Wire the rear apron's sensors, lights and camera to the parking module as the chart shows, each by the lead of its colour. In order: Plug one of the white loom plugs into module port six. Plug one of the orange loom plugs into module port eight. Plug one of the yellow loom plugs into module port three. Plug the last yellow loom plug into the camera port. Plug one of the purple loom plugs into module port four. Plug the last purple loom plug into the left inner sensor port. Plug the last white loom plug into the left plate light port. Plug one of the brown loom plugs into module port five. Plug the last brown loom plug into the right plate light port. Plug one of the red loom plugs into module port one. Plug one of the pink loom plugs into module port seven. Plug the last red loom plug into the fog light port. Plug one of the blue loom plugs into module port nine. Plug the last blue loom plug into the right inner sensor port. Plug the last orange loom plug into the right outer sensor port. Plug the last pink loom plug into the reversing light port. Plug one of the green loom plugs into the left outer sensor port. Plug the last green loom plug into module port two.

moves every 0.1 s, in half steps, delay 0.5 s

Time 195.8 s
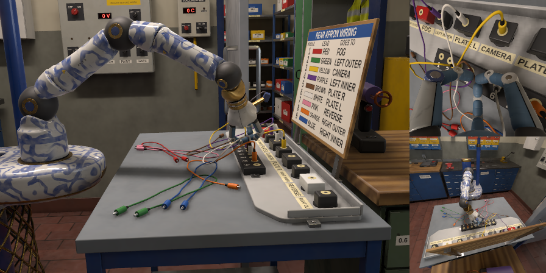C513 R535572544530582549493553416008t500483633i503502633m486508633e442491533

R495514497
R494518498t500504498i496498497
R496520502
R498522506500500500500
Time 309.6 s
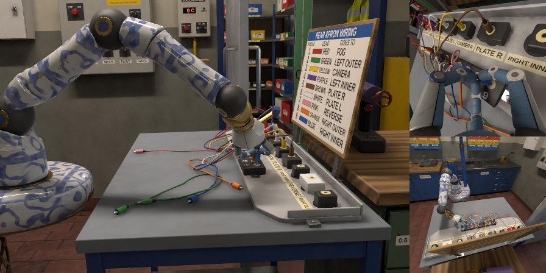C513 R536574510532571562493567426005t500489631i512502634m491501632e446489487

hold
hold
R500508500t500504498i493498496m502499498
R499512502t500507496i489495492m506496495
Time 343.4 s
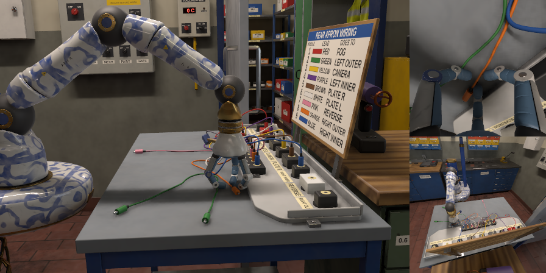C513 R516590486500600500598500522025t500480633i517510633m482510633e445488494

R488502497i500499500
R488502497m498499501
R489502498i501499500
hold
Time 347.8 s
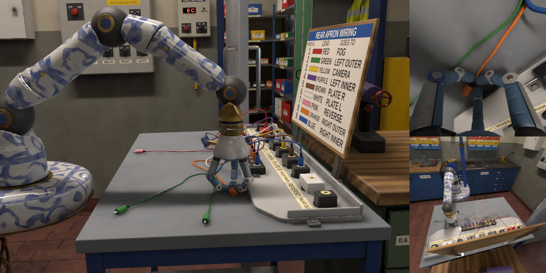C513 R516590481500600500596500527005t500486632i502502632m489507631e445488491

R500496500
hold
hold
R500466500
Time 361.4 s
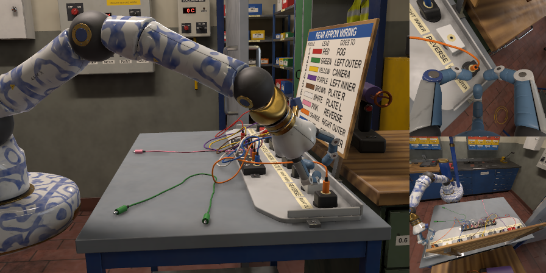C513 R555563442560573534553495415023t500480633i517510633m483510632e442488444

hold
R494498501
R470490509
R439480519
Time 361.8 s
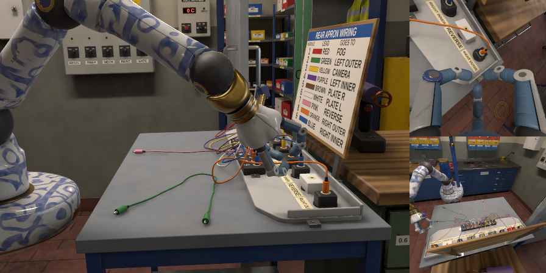C513 R541558437560573534553495416023t500480633i517510633m483510632e434480443

R412476537499500502500
R398480557498502506500
R396486572499504512500
R396490582500504514500
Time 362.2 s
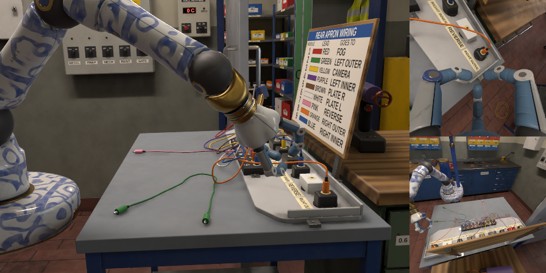C513 R540558437559573534553496416023t500480633i517510633m483510632e432478443

R401492588499506516500
R407496594498508521500
R412500600496510524500
R419502602496510524500
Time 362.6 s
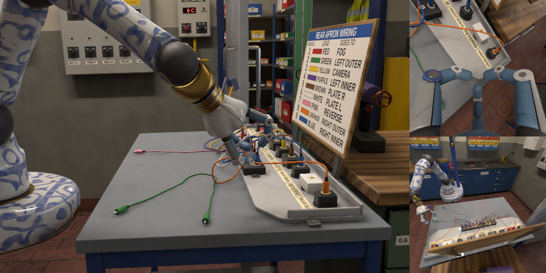C513 R520554446559574532552496415023t500480633i517510633m483510632e415465450

R422502607496512527500
R426504609495514528500
R430508610494514527500
R433510612492516526500
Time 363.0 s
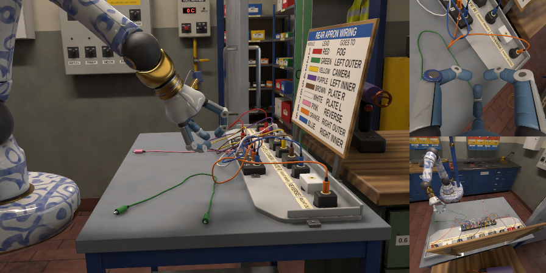C513 R499553465551581528547501412023t500480633i517510633m483510632e398458460

R436510611492516526500
R438512613493516524500
R441514615493516524500
R444516617494516523500
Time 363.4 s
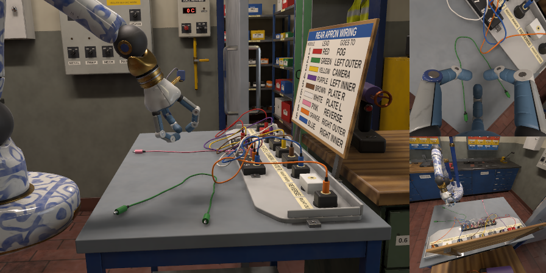C513 R482554489537590521537506407023t500480633i517510633m483510632e389456464

R446518618493516522500
R444520617492514519500
R447522617493512517500
R450524616495512514500
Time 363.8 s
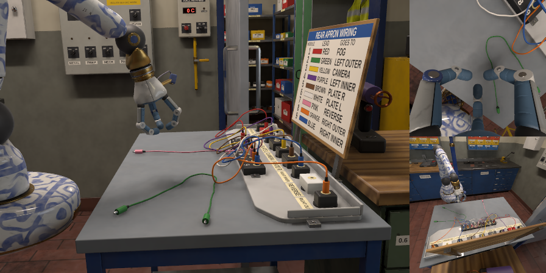C513 R468556513523597512525506403023t500480633i517510633m483510632e393457470

R454530614497510512500
R456534608497506508500
R463536593499504504500
R471536575501502503500
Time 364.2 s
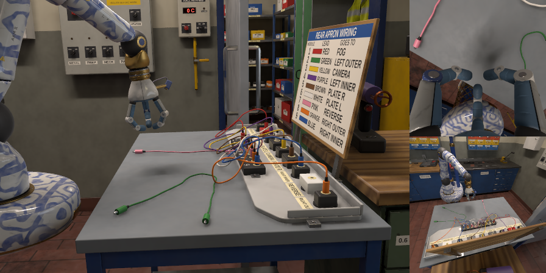C513 R456561538508600504514503401023t500480633i517510633m483510632e404462483

R481536550
R489534531
R495520514
R501506503
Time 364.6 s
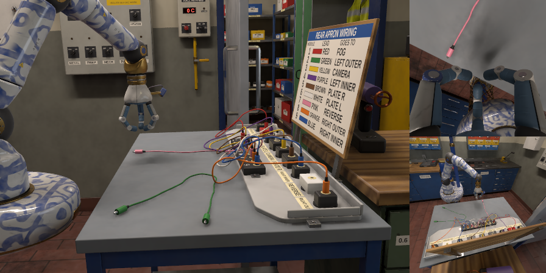C513 R445568563501600500507499400023t500480633i517510633m483510632e410471500

hold
hold
R515524506500498500500
R528548512500496500500
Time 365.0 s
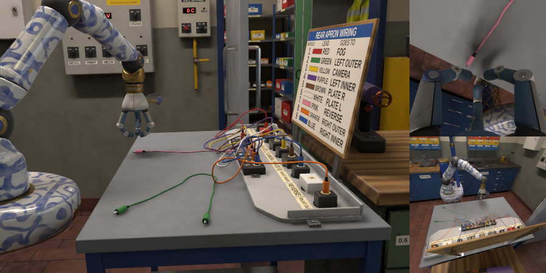C513 R441575573500600499507499400023t500480633i517510633m483510632e411476507

R531560514500494500500
R525558510501494498500
R515548506
R508534503
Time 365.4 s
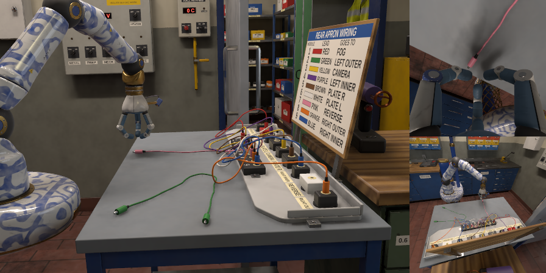C513 R442576573500600500507500400023t500480633i517510633m483510632e412477508

R502516501
hold
Rt500499501
hold
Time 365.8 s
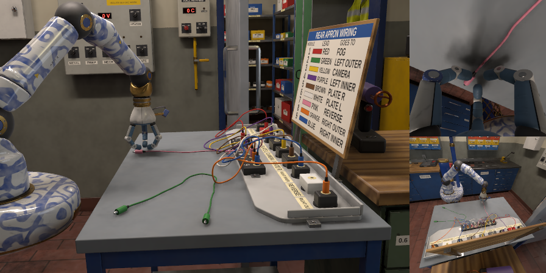C513 R448589575500600500511500401023t500480633i517510633m483510632e417485513

Rt500498501
R499504497m499501501
Rt500501501i499499501m501499501
R498502499t500504501i496498501m504498501
hold
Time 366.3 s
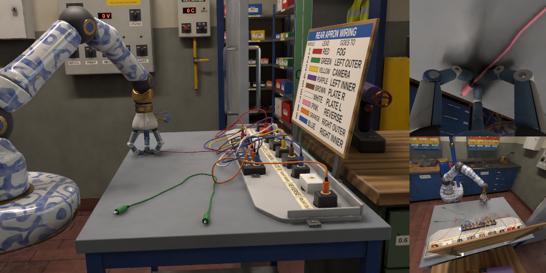C513 R448591576501600500511500401023t500481632i517509632m483510632e418486513

Rt500504500i496498500m504498500
Rt500504500i496498500m504498500
Ri496498500m504498500
Rt500504500i496498500m504498500
Rt500504500i496498500m504498500
Rt500499500i496498500m501499500
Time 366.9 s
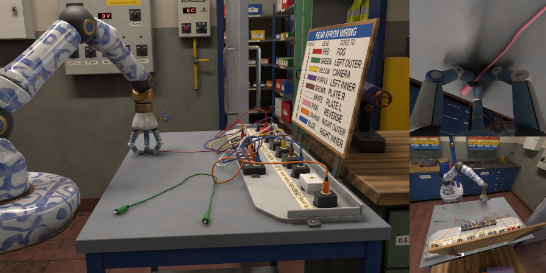C513 R448591576500600500511500401014t500485632i513507632m487508632e418485513

Ri496497500m499500500
Ri496497500
Ri496497500
Ri496497500
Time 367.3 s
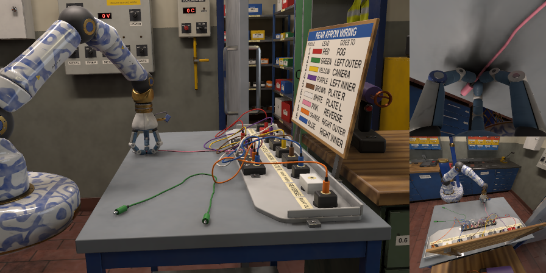C513 R448591576501600500511500401006t500488632i510506633m491506632e418485513

Ri496497500
Ri496497500
Ri495497500
Rt500502499i498499498m502498499
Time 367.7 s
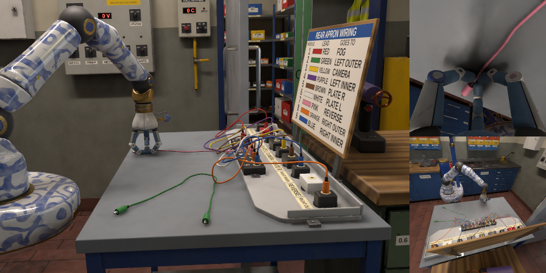C513 R448591576501600500511500401005t500486632i506504632m491506632e418485513

Rt500503499i497498497m504497498
hold
R498498499t500503499
R498490499
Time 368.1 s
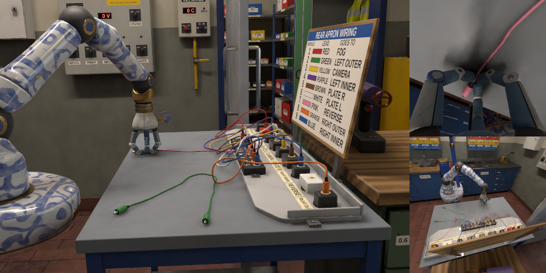C513 R448591576501600500511500401004t500486632i504502633m490506632e418485513

R500482500
R500476500i497498498e503494488
R500468500t500502499e502490487
R501464498
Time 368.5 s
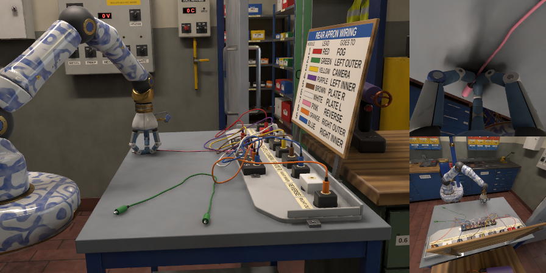C513 R448591576500600500511500401002t500487632i504502632m491505632e418485513

R500476500
R500492500
hold
hold
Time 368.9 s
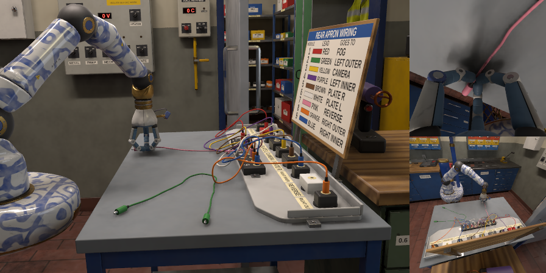C513 R448586576500600500511500401002t500487632i504502633m491505632e418484511

R494488469500498500500
R491476436500496500500
R492472405502490501500
R495476390501482503500
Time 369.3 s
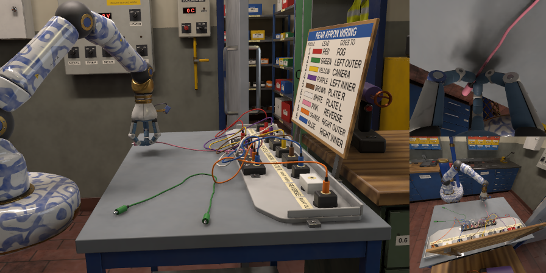C513 R448583576500600500511500401002t500487632i504502633m491505632e417483510

R496480381499474502500
R497482380497466501500
R500486379499462502500
R504488377499458502500t500503499i496498497m503498498
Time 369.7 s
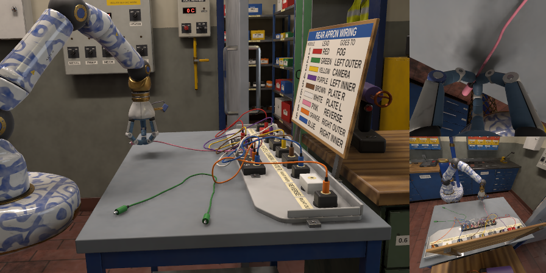C513 R447579564500600501515501401002t500487632i504502633m491505632e414474501

R506488378499456502500
R507490379499456502500
R510490379499458502500
R512490380497462501500
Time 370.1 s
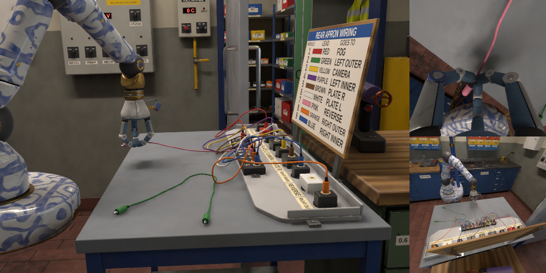C513 R446575538500600501537501407002t500487632i504502633m491505632e408464484

R515490379498468499500
R517490386500476500500
R518490396499486502500
R518492413
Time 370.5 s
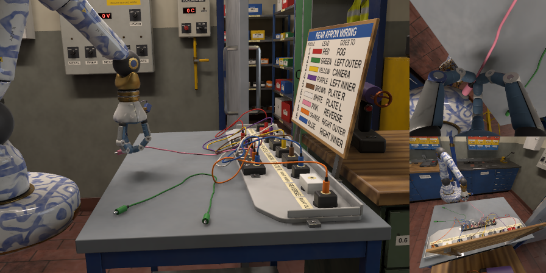C513 R448573512500600501565501424002t500487632i504503633m491505632e399459472

R511494449497498501500
R505496482
hold
Rt500502499i497498498
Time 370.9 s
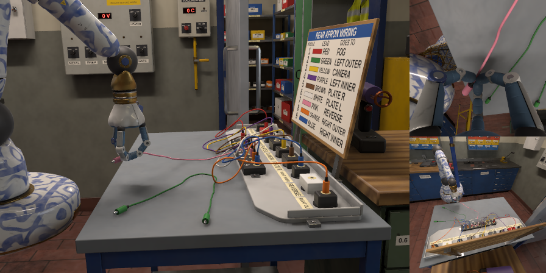C513 R451571487500600501577501437002t500487632i504503633m491505632e392457465

R500500500
R501496498
R510470485
R523440470501500498500
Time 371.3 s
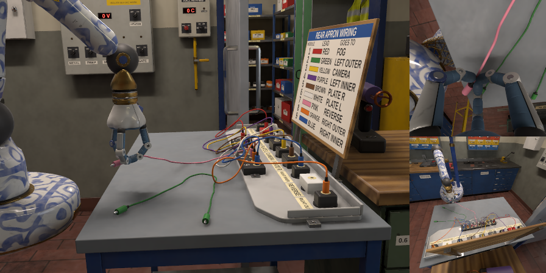C513 R453570480500600500578500437002t500487632i504503633m491505632e391457465

R546422457502500497500
R568420450505502493500
R590434450511504488500
R605450453515506481500
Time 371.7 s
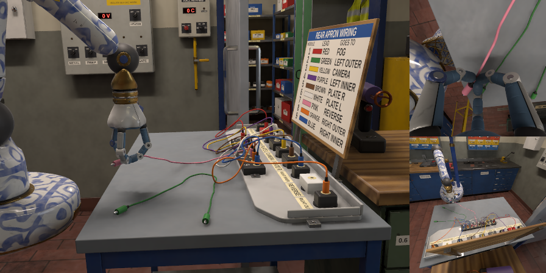C513 R454567479500600500578500437002t500487633i504503633m491505632e390456464

R619466460517508475500
R624478471519508472500t500503498i496497497
R626486479523508470500
R629492484527510468500
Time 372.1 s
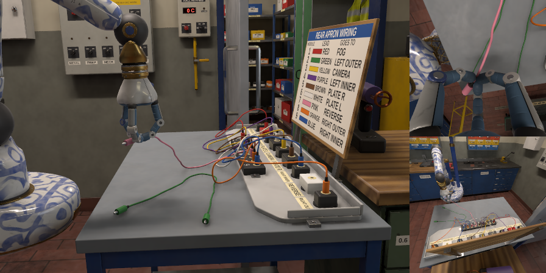C513 R468551469505600505577499436002t500487633i504503633m491505632e390456462

R629496491528510466500m503498498
R629496499529510464500
R631494507529510464500e565536457
R629492510527510468500
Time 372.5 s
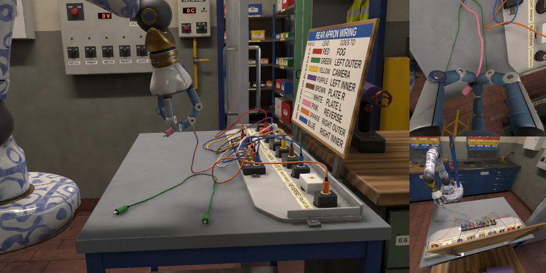C513 R494545463524595518573495432002t500487632i504503633m492505632e403459459

R630492516526508472500
R631496521525506474500
R628508529520506477500
R621522536515504481500
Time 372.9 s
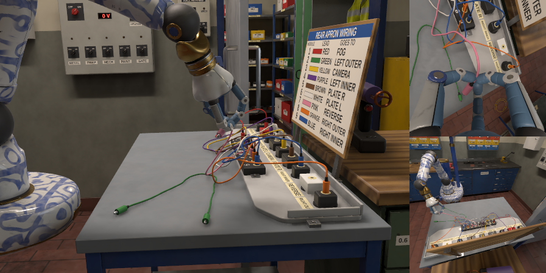C513 R523544463547581535567493426001t500487632i504503633m492505632e417466452

R606546543511504488500
R588564545
R563568543503502495500
R542566538
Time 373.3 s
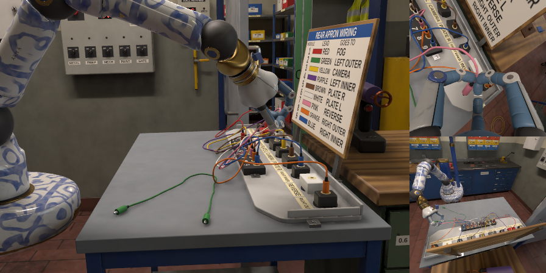C513 R551542467561565545562495422001t500488632i504502633m492505632e435479446

R527554528
R515538520
R507520512t500502499i497498498m502499499
hold
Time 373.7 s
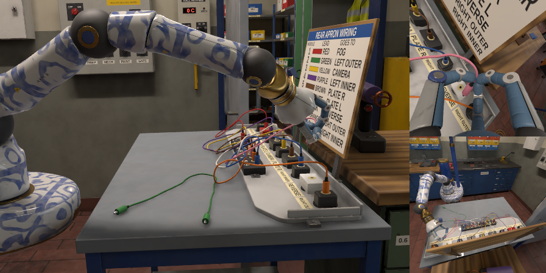C513 R570554476565560547561496421001t500488632i504502633m492505632e450498449

hold
hold
hold
R490514490
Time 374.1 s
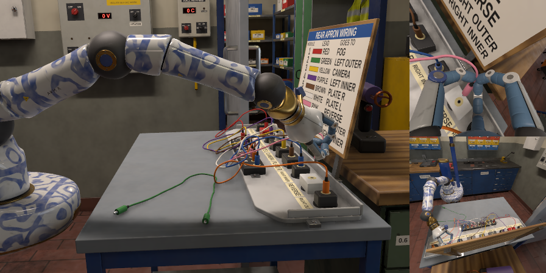C513 R574563480565559547561496421001t500487632i504503633m492505632e454505451

R482526483
R489526485
R498524492
R503524495
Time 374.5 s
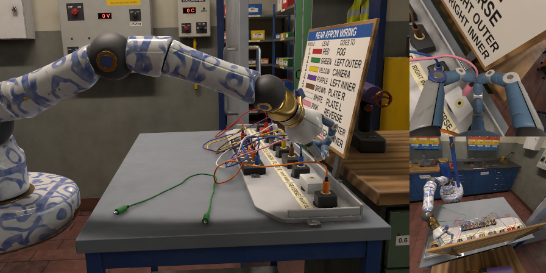C513 R574563480566559547561496421002t500487633i504503633m492505632e454505451

R503522495499500502500
R498512492497500505500
R494502491493500510500
R486496488490500515500
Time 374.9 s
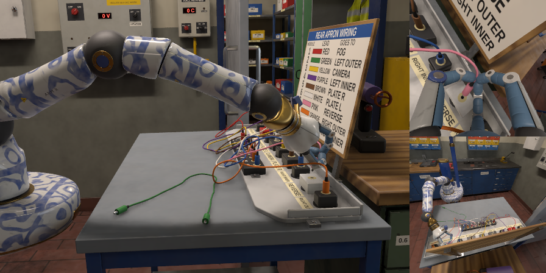C513 R572568478566559547561496421002t500487633i504503633m492505632e454505448

R483494486486500520500
R481494482483500522500
R479496481483500522500
R480498484485500521500i496498497m503498498
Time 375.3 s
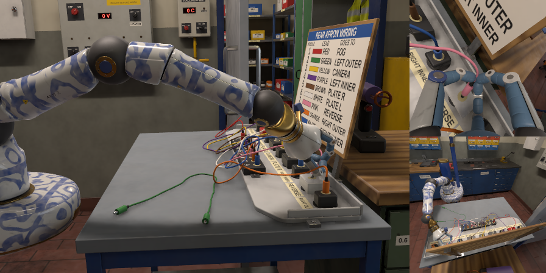C513 R572571476563563545561496421002t500487633i504503633m492505632e455507449

R483500486488500518500t500503498
R490502493i495497497
R495502497497500505500
hold
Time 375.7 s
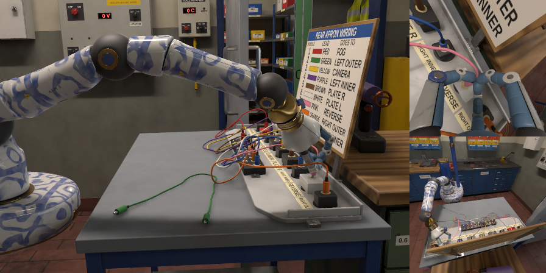C513 R568570473553576538561496421002t500487633i504502633m492505632e455506455

hold
R500508500t500504498i494497496m504498497
R500514500t500507496i490495492m508496494
R503520499m509495494
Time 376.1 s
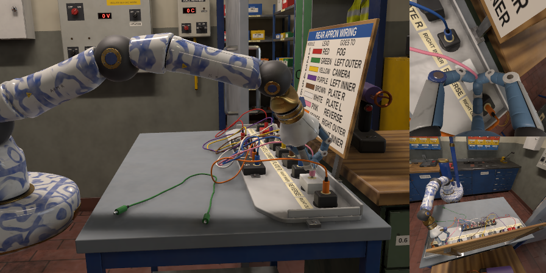C513 R565570471547582533562497421002t500487632i504502633m492504632e455507457

R504524498t500508495i489494491m510495493
R507526500m510494493
R508528506t500509495i487493490
R504530508i486493489m510494492
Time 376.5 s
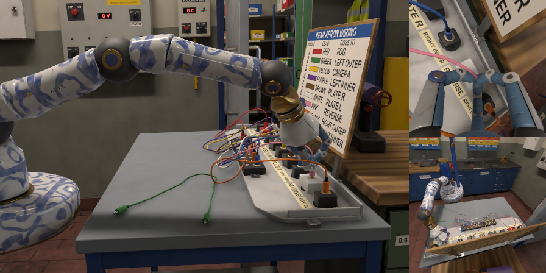C513 R565570471546582533562497421001t500488632i504502632m492504632e456507457

R499532509t500509495i485492489m511494492
R494530505t500510494
R496524499
R499522494
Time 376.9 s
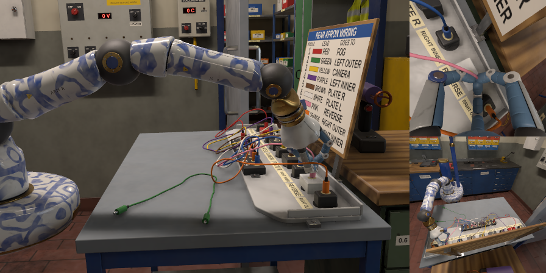C513 R566571471547582533561497421001t500488632i506502632m493504631e456509457

R503522492
R506522495
R508522498
R506522499
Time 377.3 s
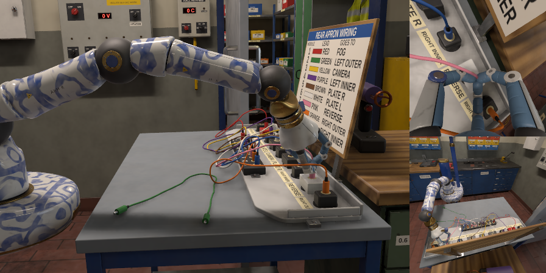C513 R565572472547582533561497421001t500488632i507502632m494503630e456508457

hold
hold
R504510498t500509494i485494490m509495493
R504498498t500508495i487495492m507496495
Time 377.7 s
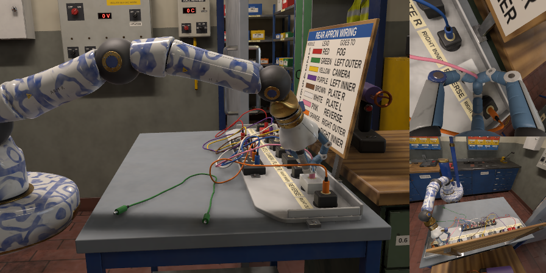C513 R565572471547582533562497421001t500488632i507502632m494503630e456509457

R504494498t500506497i489496494m505497497
R503492499m504498497
Rt500503497i495500496m501500498
Rt500497499i504505499m494504500
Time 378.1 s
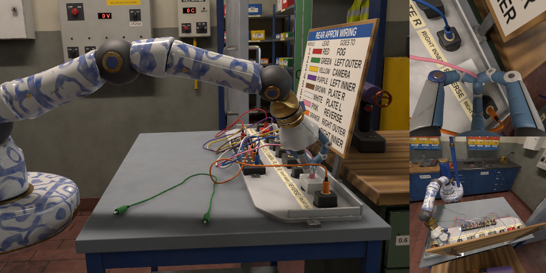C513 R565572471546582533562497421001t500488632i507501632m494503630e456509457

R501498498t500493501i511508500m490507502
Rt500493500i512507500m490507502
Rt500495500m492506502
Ri504502501m494504501
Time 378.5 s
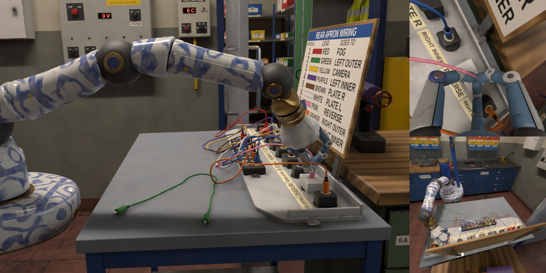C513 R565571471546582533562497421001t500488633i506501633m493503631e456509457

Ri501501500
hold
Rt500501500
R497496498m501500500
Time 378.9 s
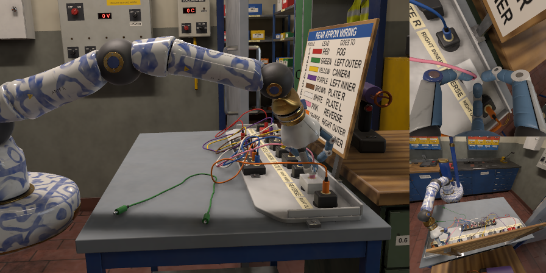C513 R566571471546582533561497421023t500480633i517509632m483510633e456508457

R479478488
R457458478m502499499
R429450466
R411454461m502498499
R407464459500498500500
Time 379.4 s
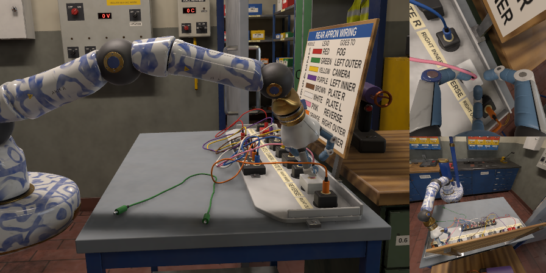C513 R565571471546582533562497421027t500480632i517510632m480512633e456508457

R419476466
R450488481
hold
hold
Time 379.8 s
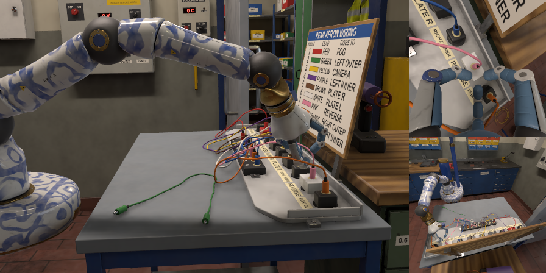C513 R554563466547582533561497421025t500480632i518510632m482511632e444488453

hold
hold
hold
hold
